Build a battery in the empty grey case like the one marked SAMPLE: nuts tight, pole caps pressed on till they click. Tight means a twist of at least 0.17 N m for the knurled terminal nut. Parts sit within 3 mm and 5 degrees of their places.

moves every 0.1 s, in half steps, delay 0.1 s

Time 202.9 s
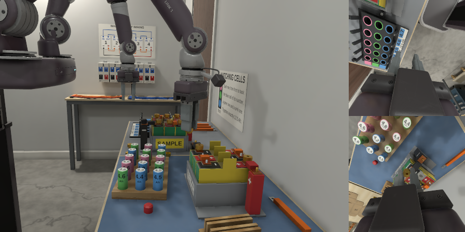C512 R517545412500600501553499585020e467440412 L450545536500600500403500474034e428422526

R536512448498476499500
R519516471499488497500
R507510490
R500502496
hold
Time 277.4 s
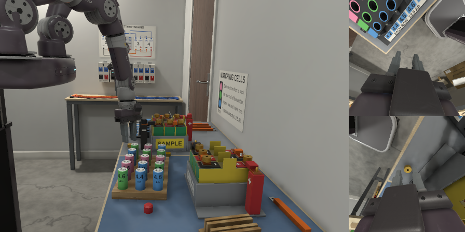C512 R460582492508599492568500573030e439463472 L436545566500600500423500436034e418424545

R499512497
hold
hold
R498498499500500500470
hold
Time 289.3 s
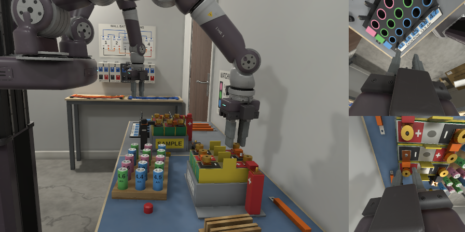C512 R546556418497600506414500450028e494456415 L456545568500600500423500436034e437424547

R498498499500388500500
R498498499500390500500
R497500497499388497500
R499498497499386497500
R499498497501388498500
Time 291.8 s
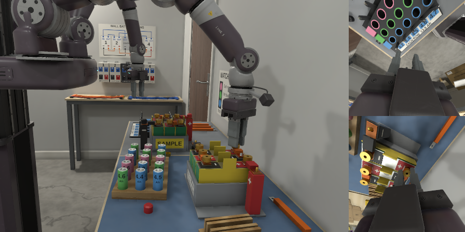C512 R547556418500600500588500548020e493454416 L456545568500600500423500436034e437424547

R498498499500612500500
R498498499500612500500
R498498499500612500500
R498498499500612500500
R500498500501612498500
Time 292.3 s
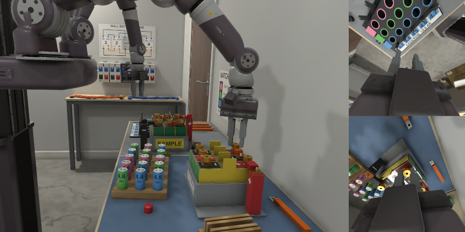C512 R547556418500600500585500448020e493455416 L456545568500600500423500436034e437424547

R500498500501612498500
R501498498500612500500
R501498498500614500500
R501498498500614500500
R501498498498612499500
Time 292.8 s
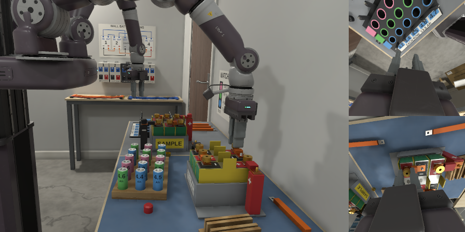C512 R547556418500600500496500400020e494455416 L456545569500600500423500436034e437424547

R501498498499612497500
R499500497499610497500
R499500497500612500500
R499500497500612500500
R499500497501612498500
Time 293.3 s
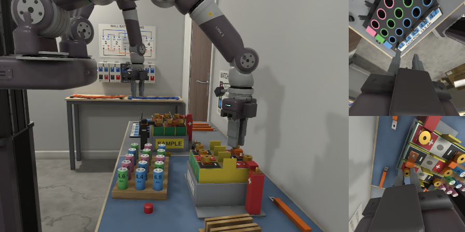C512 R547556418500600500411500455020e493455416 L456545569500600500423500436034e437424547

R499500497501612498500
R499500497498612499500
R499500497498612499500
R499500497500612500500
R499500497500612500500
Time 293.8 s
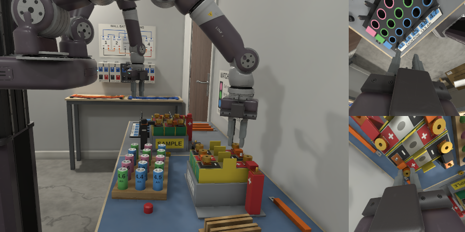C512 R547556418500600500416500555020e494455416 L456545569500600500423500436034e437424547

R499500497498604499500
R499500497498566499500
hold
R497500497500504500500
hold
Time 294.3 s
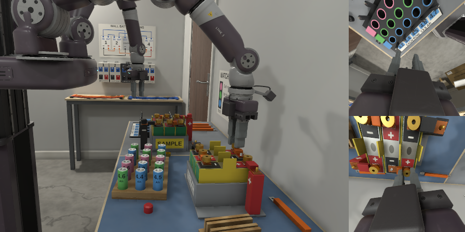C512 R547556418500600500463500593020e493455416 L456545569500600500423500436034e437424547

hold
R498500499498500499510
R498500499498500499509
hold
R497500497500498500500
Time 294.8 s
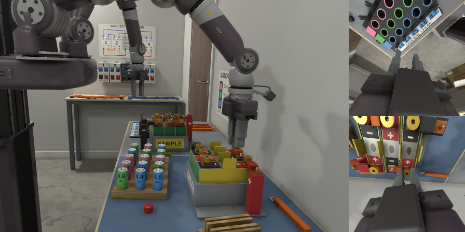C512 R547556418500600500464500593020e493455416 L456545568500600500423500436034e437424547

hold
R498498499
R498496499500492500500
R498496499500454500500
R498496499500412500500
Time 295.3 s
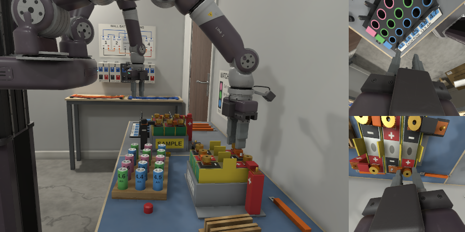C512 R547556418500600500456500590029e493455416 L456545568500600500423500436034e437424547

R498496499500392500500
R498498499500390500500
R498498499500386500500
R498498499502386501500
R499498497502388501500
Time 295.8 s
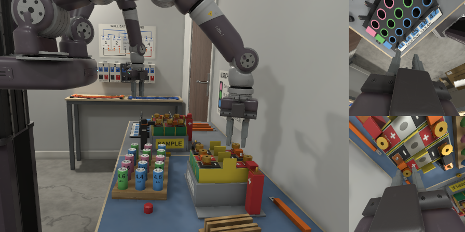C512 R547556418500600499401500510029e493455416 L456545568500600500423500436034e437424547

R499500497500388500500
R498498499500388500500
R498498499500388500500
R498498499500390500500
R498498499500388500500
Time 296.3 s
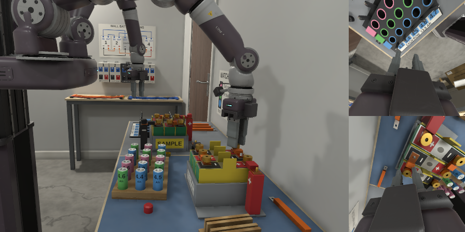C512 R547556418500600500442500419029e493455416 L456545568500600500423500436034e437424547

R498498499500388500500
R498498499500388500500
R496498498500386500500
R496498498500388500500
R498500499500388500500
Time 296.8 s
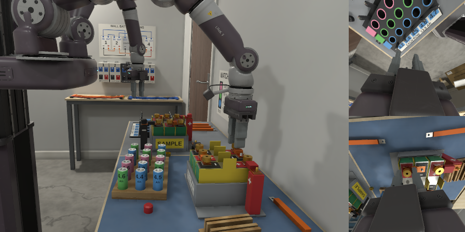C512 R547556418501600500542500409029e493454416 L456545568500600500423500436034e437424547

R498500499500388500500
R498498499500388500500
R499498497500388500500
R499498497500388500500
R498498499500386500500
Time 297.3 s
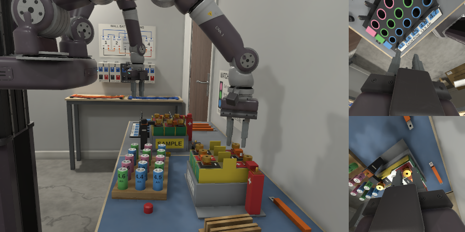C512 R547556418500600500600500492029e493455416 L456545568500600500423500436034e437424547

R498498499500388500500
R498500499500388500500
R498500499500390500500
R498498499501396498472
R498498499501436498500
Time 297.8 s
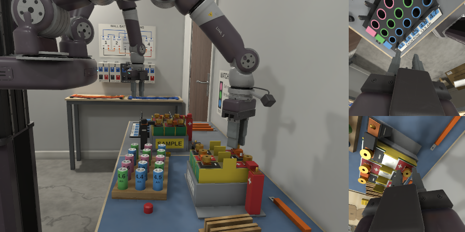C512 R547556418500600500557500582029e493455416 L456545568500600500423500436034e437424547

R498498499500476500500
hold
R498498499500508500500
R498498499500548500500
R498498499500590500500
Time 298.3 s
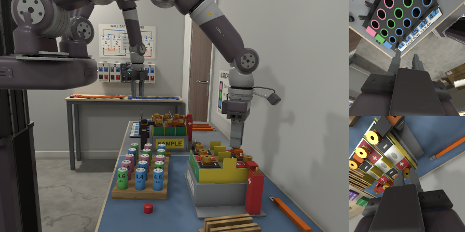C512 R547556418500600500545500589020e493455416 L456545568500600500423500436034e437424547

R498498499500610500500
R498498499500612500500
R498498499500612500500
R498498499500610500500
R498498499500612500500
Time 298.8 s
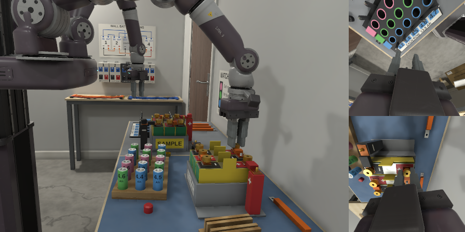C512 R547556418500600500600500509020e493455416 L456545568500600500423500436034e437424547

R498498499500614500500
R498498499500612500500
R498498499500612500500
R498498499500612500500
R498498499500614500500
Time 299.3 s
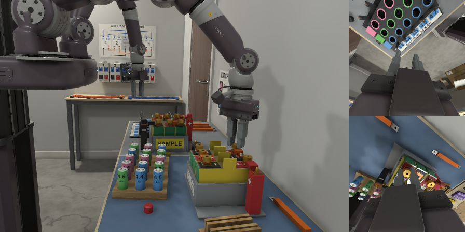C512 R547556418500600500557500418020e493455416 L456545568500600500423500436034e437424547

R499498497500614500500
R499498497500612500500
R499498497500612500500
R499500497500612500500
R499500497500612500500
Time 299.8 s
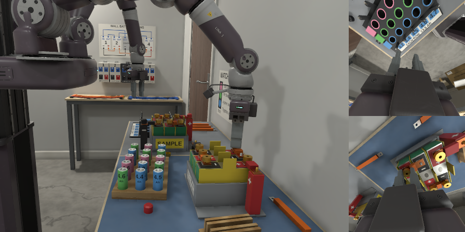C512 R547556418500600500455500411020e493455416 L456545569500600500423500436034e437424547

R499500497500610500500
R499500497500612500500
R499500497500614500500
R499500497500612500500
R499500497500612500500
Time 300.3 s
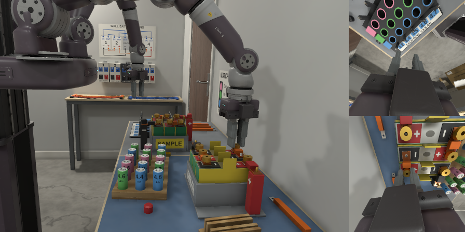C512 R547556418500600500400500496020e493455416 L456545569500600500423500436034e437424547

R499500497500610500500
R499500497500612500500
R498500499500612500500
R498500499500604500500
R499500497500566500500
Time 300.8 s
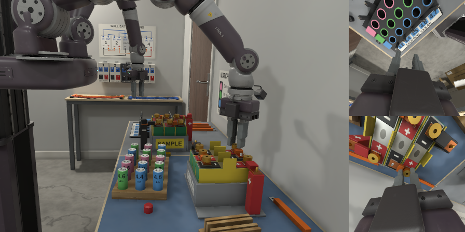C512 R547556418500600500446500584020e493455416 L456545569500600500423500436034e437424547

hold
R498500499500504500500
hold
hold
R499500497500500500510
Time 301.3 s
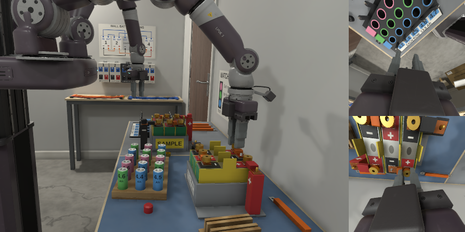C512 R547556418500600500463500593020e493455416 L456545568500600500423500436034e437424547

R499500497500500500509
hold
hold
R496496498500492500500
R496496500500452500500
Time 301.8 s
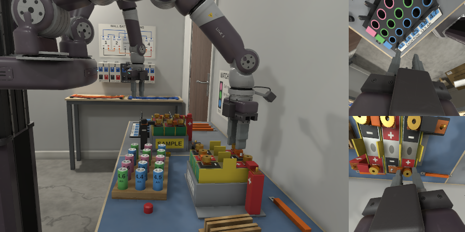C512 R547556417500600500463500593029e493455416 L456545568500600500423500436034e437424547

R498496499500410500500
R498498499500392500500
R498498499500388500500
R498498499500388500500
R498498499502388501500
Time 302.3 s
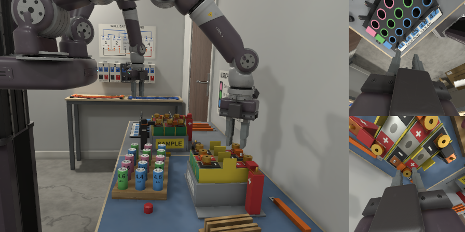C512 R547556418500600499405500532029e493455416 L456545568500600500423500436034e437424547

R498498499502386501500
R499498497500388500500
R499498497500388500500
R498498499500388500500
R498498499500388500500
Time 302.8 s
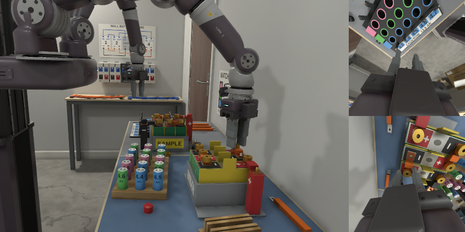C512 R547556418500600500426500433029e493455416 L456545568500600500423500436034e437424547

R498498499500388500500
R498498499500388500500
R496498498500390500500
R496498498500388500500
R498498499500388500500
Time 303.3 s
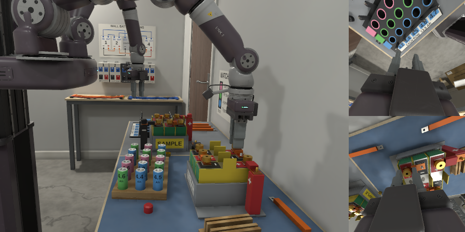C512 R547556418500600500522500403029e493455416 L456545568500600500423500436034e437424547

R498498499500388500500
R498498499500390500500
R498498499500388500500
R498498499500388500500
R498498499500388500500
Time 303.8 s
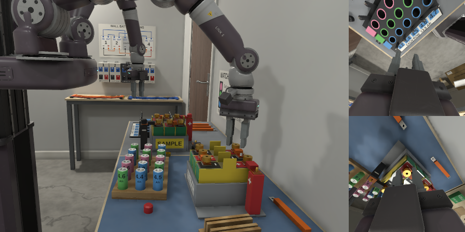C512 R547556418500600500596500471029e493455416 L456545568500600500423500436034e437424547

R498500499500388500500
R498500499500388500500
R499498497500388500500
R499498497501388498500
R498498499501396498472
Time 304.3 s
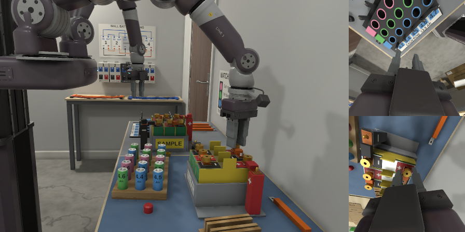C512 R547556418500600500572500569029e493455416 L456545568500600500423500436034e437424547

R498498499500434500500
R498498499500478500500
hold
R498498499500508500500
R498498499500548500500
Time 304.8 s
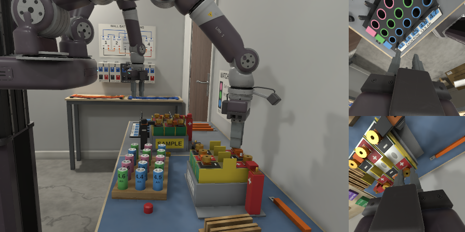C512 R547556418500600500540500592020e493455416 L456545568500600500423500436034e437424547

R498498499500590500500
R498498499500608500500
R498498499500612500500
R498498499500612500500
R498498499500612500500
